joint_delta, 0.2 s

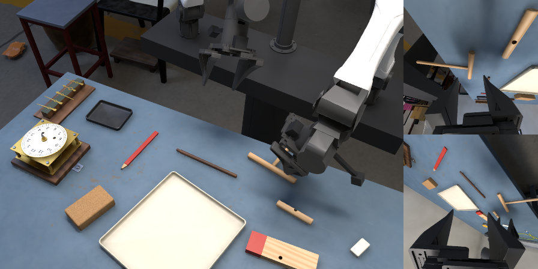R joints 53 11 95 40 112 0, 361 -10 187, 60 18 -78, -62 72 -31, 75. L joints 3 24 100 60 57 -84, 399 223 74, -9 -54 -83, 99 3 -13, 55. Camera 974 328 789, -56 -35 -75, -53 85 0

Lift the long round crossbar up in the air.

R515512492485513491500 L498516500500485440500
